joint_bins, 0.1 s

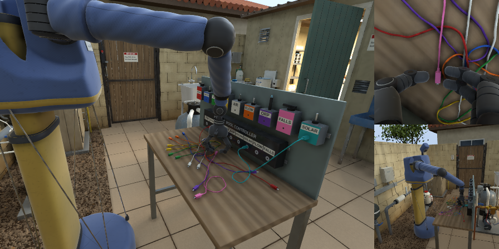R joints 86 28 -122 87 -56 -2 12, 789 -176 23, 0 0 -100, -75 66 0, 30, tips 0 -27 159, 15 26 160, -15 25 160. Torso joints 868. Base. Camera 278 -1074 550, 31 89 -33, 94 -33 2

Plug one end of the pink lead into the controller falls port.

127 128 128 125 129 129 126 50 128 128 128 128 128 128 128 128 128 128 128 128 128
